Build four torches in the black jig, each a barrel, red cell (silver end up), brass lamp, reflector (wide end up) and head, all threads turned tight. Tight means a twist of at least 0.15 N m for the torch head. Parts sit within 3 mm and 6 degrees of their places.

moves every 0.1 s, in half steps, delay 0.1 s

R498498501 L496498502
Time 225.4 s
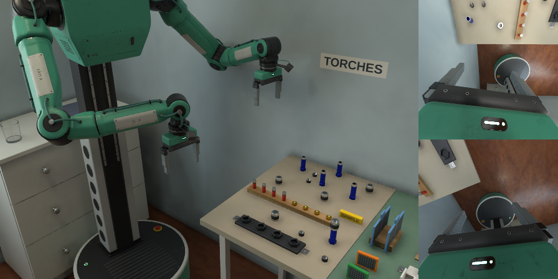C526 R470669538500600500422500437110e378620522 L553642620501600500422501437110e506615696

B500499501
B501496505
R496498500 B502492511
B503488518
B505485523
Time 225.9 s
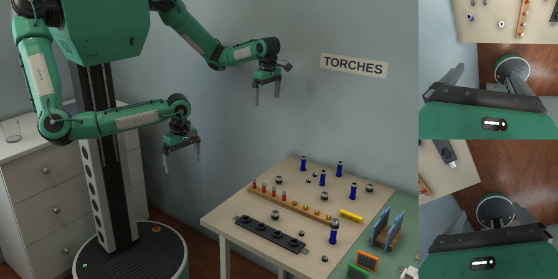C526 R471669539499600500424499435110e380620519 L552642623500600500424500435110e503615697

B506481528
L497498499 B507477534
B508473540
B509470545
B510467549
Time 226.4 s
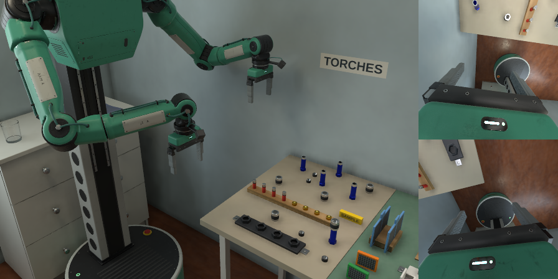C526 R475669539499600500433499426110e388620508 L545642633500600500433500426110e486615700

B511463554
B513460558
B514457563
B515455567
B516453571
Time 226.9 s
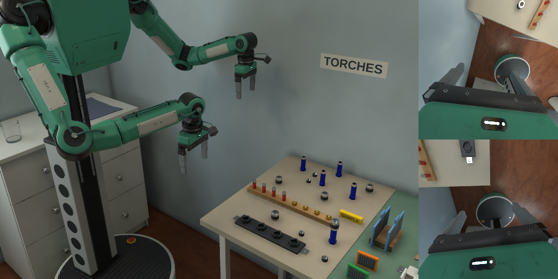C526 R482669541499600500451499413110e404620492 L530642647500600500451500413110e458615701

B517451574
B518448577
B518446580
B519445582
B519444584
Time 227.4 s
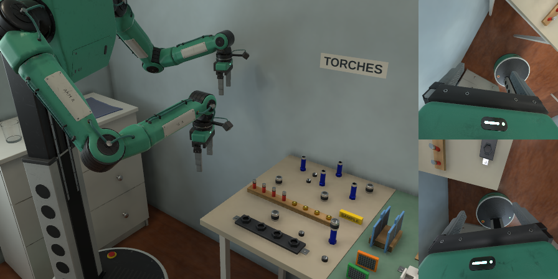C526 R490669545499600500474499403110e423620479 L509642660500600500474500403110e430615695

B520442586
B520441588
B521441589
B521441589
B521440590
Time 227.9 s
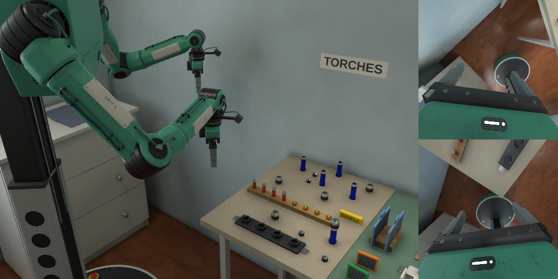C526 R497668553500600499506499400110e455620470 L479642668500600500506500400110e394615677

B521440590
B521441589
B521442587
B520442586
B520443585
